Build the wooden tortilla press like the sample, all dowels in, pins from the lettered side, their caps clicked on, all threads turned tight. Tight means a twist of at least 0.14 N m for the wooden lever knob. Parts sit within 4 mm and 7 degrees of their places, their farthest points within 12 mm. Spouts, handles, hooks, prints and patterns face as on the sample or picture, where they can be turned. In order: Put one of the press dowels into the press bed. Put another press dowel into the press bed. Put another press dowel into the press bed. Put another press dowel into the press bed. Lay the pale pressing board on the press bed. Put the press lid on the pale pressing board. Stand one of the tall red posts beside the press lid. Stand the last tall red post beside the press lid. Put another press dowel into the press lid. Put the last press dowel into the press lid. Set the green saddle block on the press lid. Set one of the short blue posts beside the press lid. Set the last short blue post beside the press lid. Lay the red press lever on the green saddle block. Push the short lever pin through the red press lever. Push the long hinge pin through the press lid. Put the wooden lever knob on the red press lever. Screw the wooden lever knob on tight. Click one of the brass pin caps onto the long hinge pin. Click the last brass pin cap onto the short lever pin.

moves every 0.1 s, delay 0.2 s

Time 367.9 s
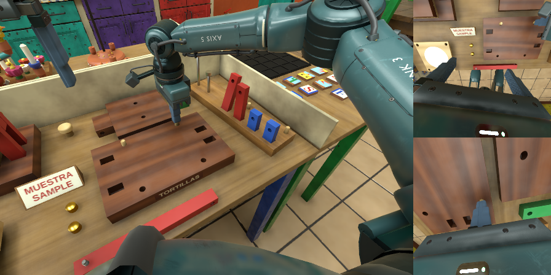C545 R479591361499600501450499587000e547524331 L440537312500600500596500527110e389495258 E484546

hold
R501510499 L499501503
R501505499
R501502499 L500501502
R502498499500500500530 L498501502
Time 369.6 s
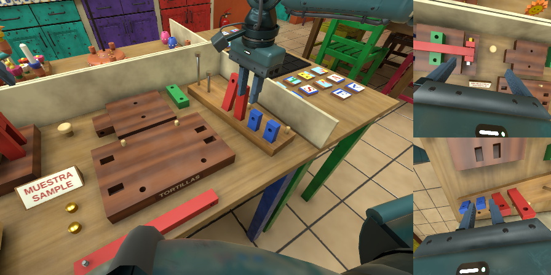C545 R533569355499600501443499582030e597517315 L392550335479588543591501542110e373511243 E484546

R550522495500498499500 L496501502
R538525496499498499500
R521530498e512510489
R507532499
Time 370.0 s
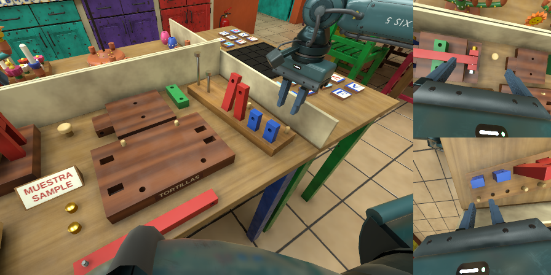C545 R555578353499600501440499580030e612526303 L389551336478586546591501542110e372512242 E484546

R500523500
R500513500
hold
R500501500
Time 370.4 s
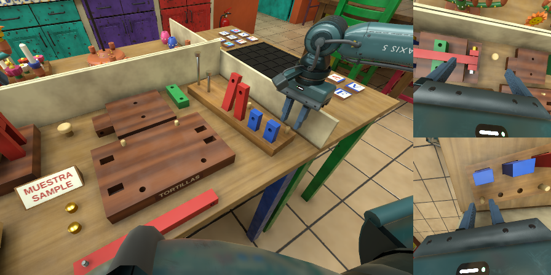C546 R557588353500600500440500580030e613529303 L389551336478586546591501543110e372512242 E484546

hold
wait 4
R500508501
R500515501501500500500
R500514500
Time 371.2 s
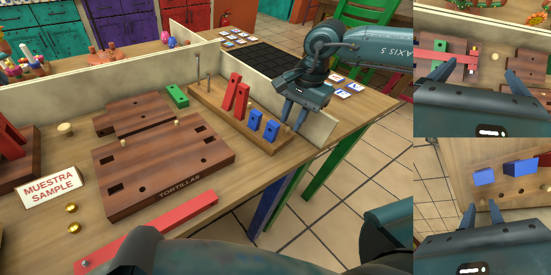C545 R557589353499600500440499580030e613529303 L389551336478586546591501543110e372512242 E484546

R500509500500500500470
R500504500
hold
R500500500
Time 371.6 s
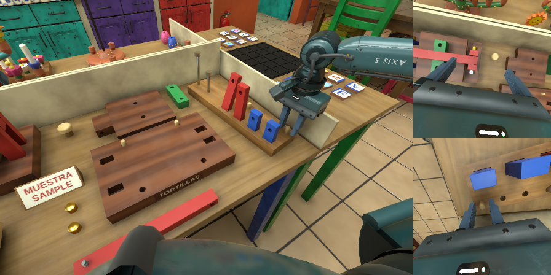C545 R557594353500600501440499580026e613530303 L389551336478586546591501543110e372512242 E484546

hold
hold
R500498500
R500490500
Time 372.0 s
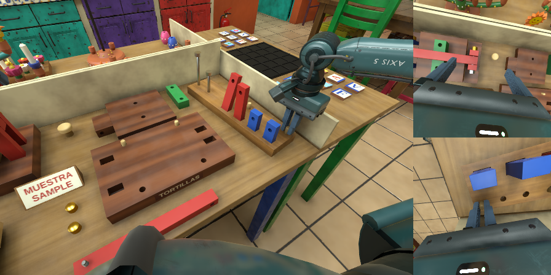C545 R557594353500600501440499580010e613530303 L389551336478586546591501543110e372512242 E484546

R500478500
R500464500
R499456500
R494458498e496485501
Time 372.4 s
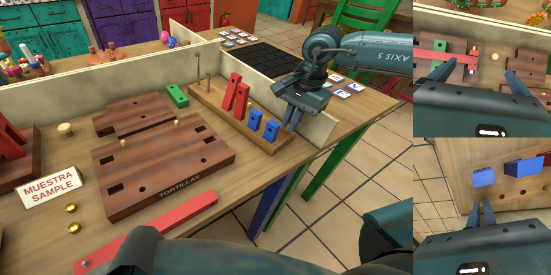C546 R557587353500600501440499580010e613528302 L389551336478586546591501543110e372512242 E484546

R485466494500501500500e493484504
R469477485e488485509
R455487477500502500500e481485515
R447496473e475484519
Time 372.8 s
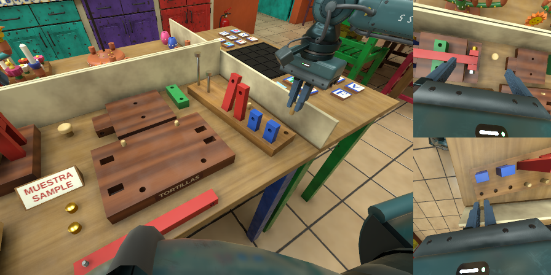C545 R552571351499600501440499580010e610522304 L389551336478586546591501543110e372512242 E484546

R445503472499502500500e470484521 L500499500501500500500
R445508472499503500500e466486522
R445509472500503501500e461487522 L500500500
R444509471500502501500e457488521
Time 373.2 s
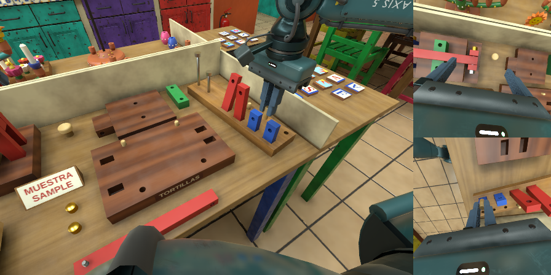C545 R529570339501600501443500582010e597515314 L389550336478586546590500543110e372512242 E484546

R444510471499502501500e451489520
R445510472499502501500e447491517
R445510473500502501500e444492513
R445510473500502500500
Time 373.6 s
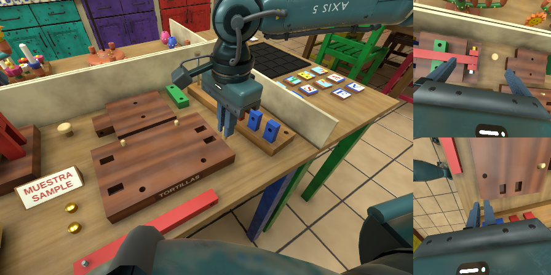C546 R504574327500600500446500584010e575510323 L389551336478586546590500543110e372512242 E484546

R444509473500503500500
R446510473
R450512475500502501500
R464517483e460506497
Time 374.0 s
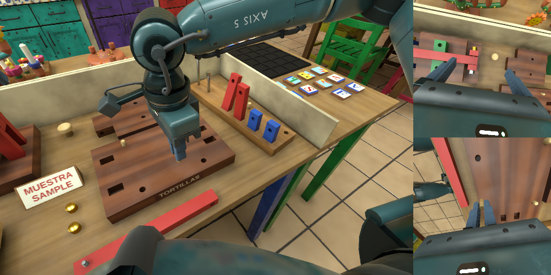C546 R480578315501600500449500586010e549508326 L389551336478586546590500543110e372512242 E484546

R479520491e476506498
R491517496
R497510499
R500504501
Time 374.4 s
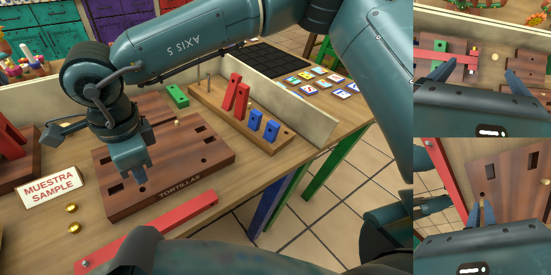C545 R466586308500600500450501587010e536511325 L389551336478586546590500543110e372512242 E484546

hold
hold
R500500500
hold
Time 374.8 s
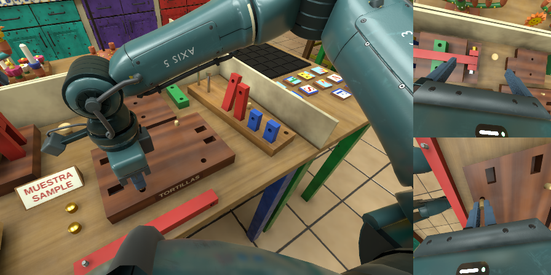C545 R466587308500600500450500587010e536512325 L389551336478586546590500543110e372512242 E484546

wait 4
R500502500
R500504500501500500500
R500507500
R500509500
R500509500
R500507500
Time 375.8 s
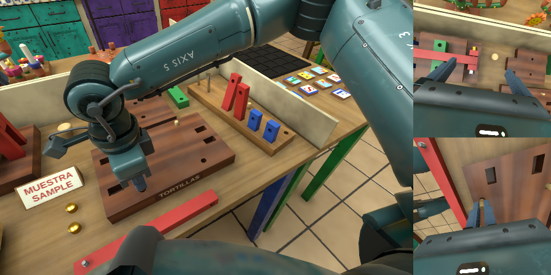C545 R466590308500600501450499587010e535513325 L389551336478586546590500543110e372512242 E484546

hold
R501506500
hold
hold
R500503500
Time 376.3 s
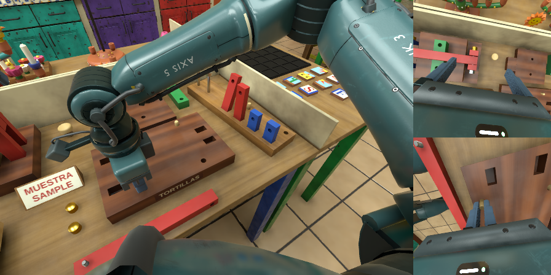C545 R465591308499600501450499587010e535513326 L389551336478586547591500543110e372512242 E484546

R500501500500500500514
R500500499
hold
hold
R500498501
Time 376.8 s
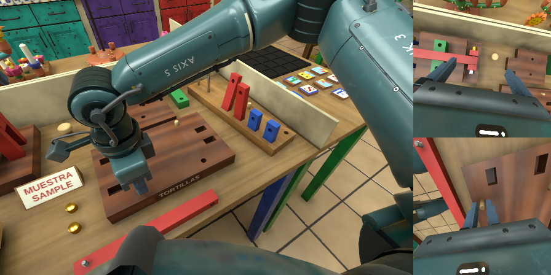C545 R466591308500600501450499587024e535513325 L389551336478586546590500543110e372512242 E484546

R500492501
R500487501
R500488500
R500492500
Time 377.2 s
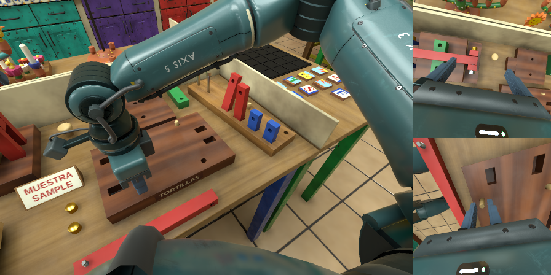C545 R466587308499600501450499587024e536512325 L389551336478586546590500543110e372512242 E484546

hold
R500499500
R500500500500500500476
hold
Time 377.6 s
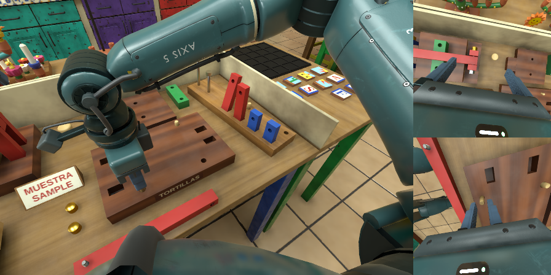C545 R466585308499600501450499587024e536511325 L389551336478586546591500543110e372512242 E484546

hold
hold
hold
hold
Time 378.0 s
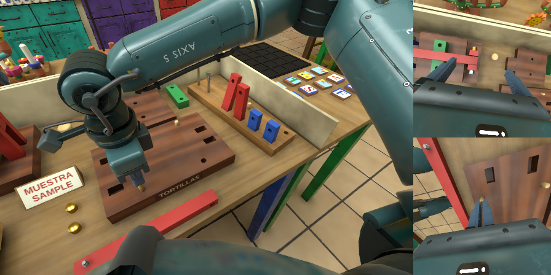C545 R466585308499600501450499587000e536511325 L389551336478586546591500543110e372512242 E484546

R500501500
R500506500
R500511500
R500513500
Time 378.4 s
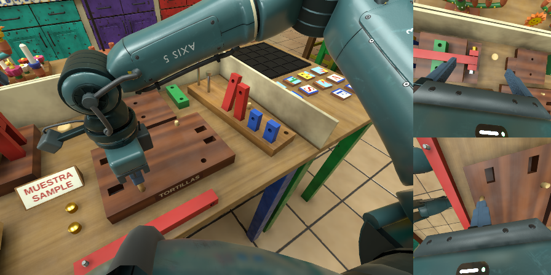C545 R466586308499600501450499587000e536511325 L389551336478586546591500543110e372512242 E484546

R501517500
R501521500
R502523500
R501521500
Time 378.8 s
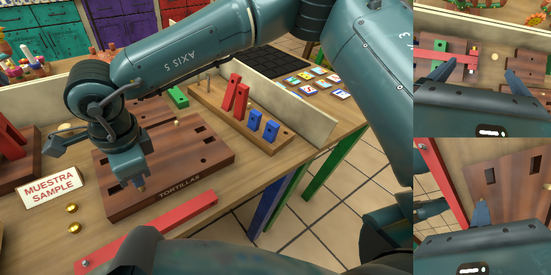C545 R465589308499600502450498587000e535513326 L389551336478586547591500543110e372512242 E484546

R501518500
hold
hold
R501510500
R501505500
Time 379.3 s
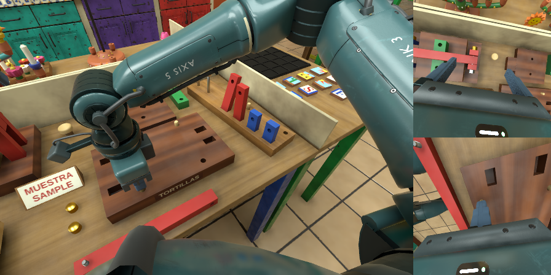C545 R465591309499600502450498587000e535514326 L389551336478586547590500543110e372513242 E484546

R501502500
R501499500500501500500
R504490503500505500500
R508482508500511501530
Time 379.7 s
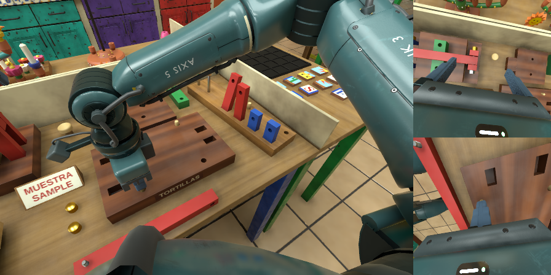C545 R465591308499600501450499587000e535514326 L389551336478586546590500543110e372512242 E484546

R515481516499522502500e524485499
R521484524499532503500
R525485528498537503500
R526485528498538503500
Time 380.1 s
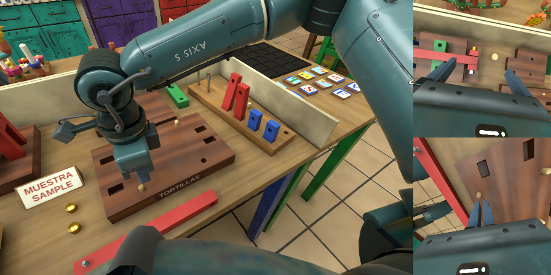C545 R471584313498600501474499596015e545508325 L389550336478586547591500543110e372512242 E484546

R525485527497538503500
R525485528497539502500
R526486529497539502500e530492493
R526485529496538502500e529492492
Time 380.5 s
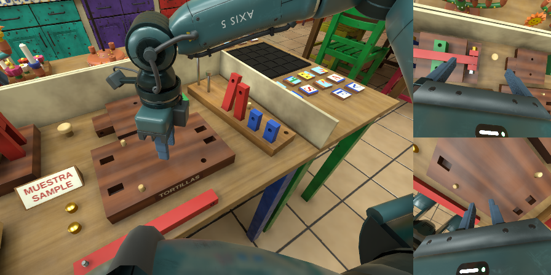C545 R482577325493600500531503595030e561505324 L389550336478586547591500543110e372512242 E484546

R526485528496538502500
R526485528496539502500
R525485528495538502500
R525485529495538502500
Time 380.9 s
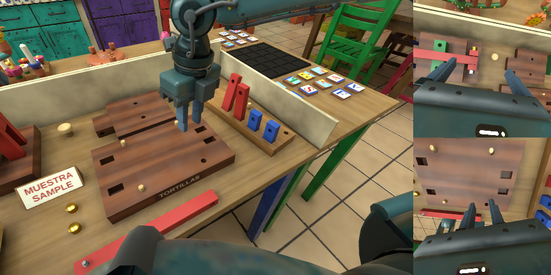C545 R494571338489599499579509561030e573503320 L389551336478586547591500543110e372512242 E484546

R526486529494539502500
R526486528494538502500e515496491
R526486528494538502500
R525486528493538502500
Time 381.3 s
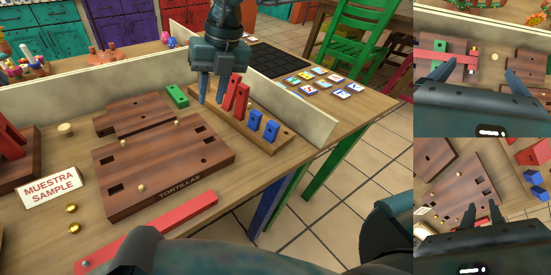C545 R504565349485599498598516513030e580503318 L389551336478586546591500543110e372512242 E484546

R526490528492538502500
R526495528492538501500e509509501
R526498528492537501500
R526501529491538501500e505511503
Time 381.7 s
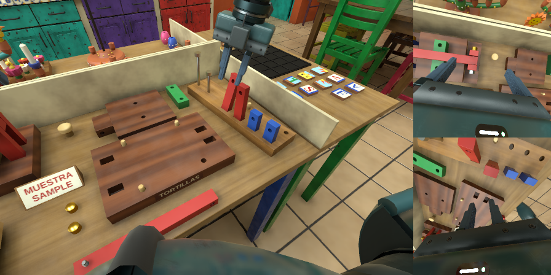C545 R517559362479598497584516448030e585503315 L389551336478586547591500543110e372512242 E484546

R525503528491538501500e503512505
R525507527491536501500
R521513523492531501500
R516521518494524501500e503517506
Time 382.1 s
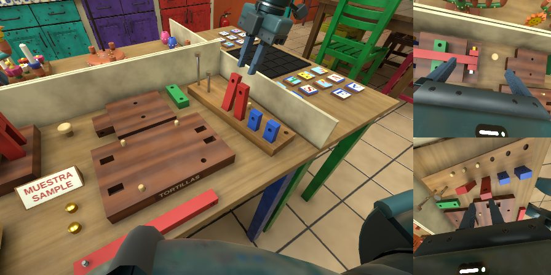C546 R528560375476597496541507409030e587508317 L389551336478586546591500543110e372512242 E484546

R509536510497513500500
R504550503
R500549500
R500540499
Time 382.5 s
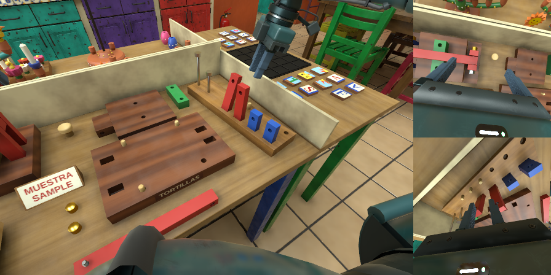C546 R534572381473596496512499401030e588516320 L389551336478586546591500543110e372512242 E484546

R500525500
R500513500
hold
R500501499
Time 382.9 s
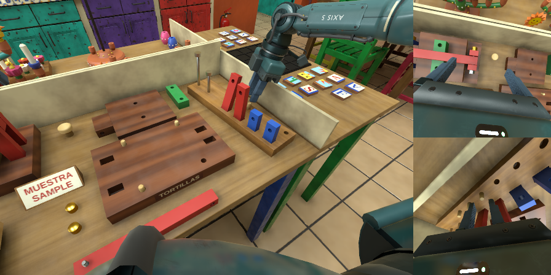C546 R534587381473596496513500401030e589521321 L389551336478586546590500543110e372512242 E484546

hold
R500500500
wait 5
R499509500
R499516499
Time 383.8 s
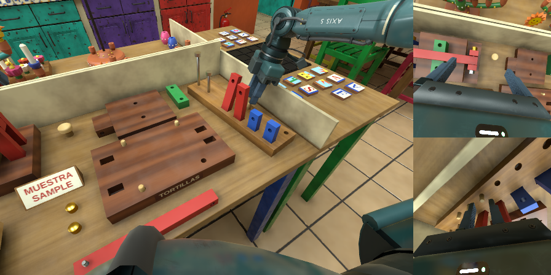C545 R534588381473596497513500401030e589521321 L389551336478586546591500543110e372512242 E484546

R500515499
R500509500500500500470
hold
hold
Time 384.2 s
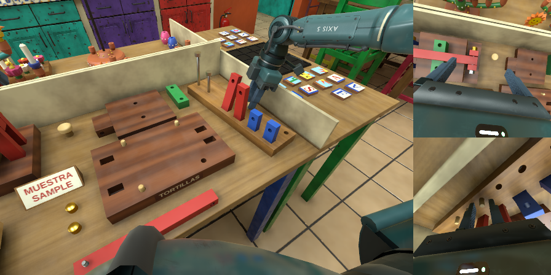C546 R534593381473596496513500401029e588524322 L389551336478586546591500543110e372512242 E484546

hold
hold
hold
R500498500
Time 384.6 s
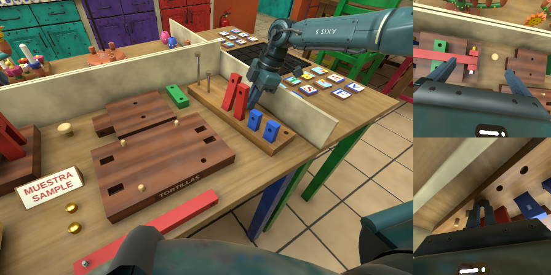C545 R534594381473596496513500401010e588524322 L389551336478586546591500543110e372512242 E484546

R500490500
R500479500
R500464500
R500453500
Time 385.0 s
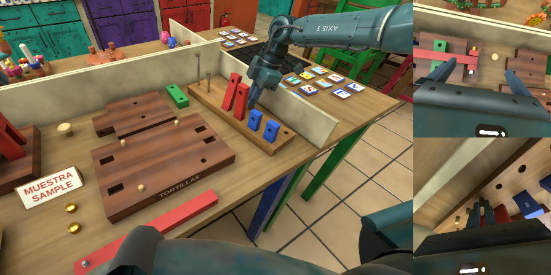C546 R534589381473596496513500401010e589522321 L389551336478586546590500543110e372512242 E484546

R500445500
R499444500e494477494
R496451495500499500500
R491464487500498500500
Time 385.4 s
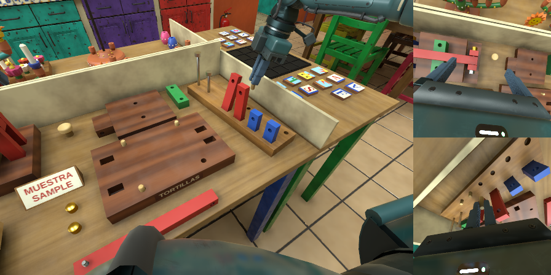C546 R534566381473596497513500401010e588513319 L389551336478586546590500543110e372512242 E484546

R482477473499494500500
R472487459499491500500
R468497451500490500500
R467504450500490500500
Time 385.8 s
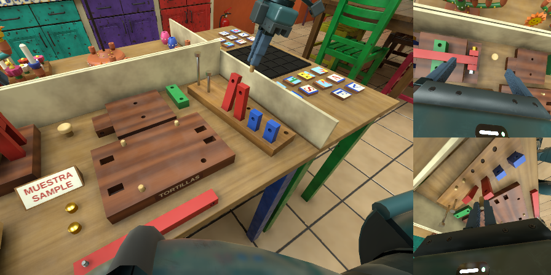C546 R526555369474596494521500402010e589507315 L389551336478586546590500543110e372512242 E484546

R469516453499490500500
R471526455499490501500e498499501
R473534459499491501500
R474539460500492500500
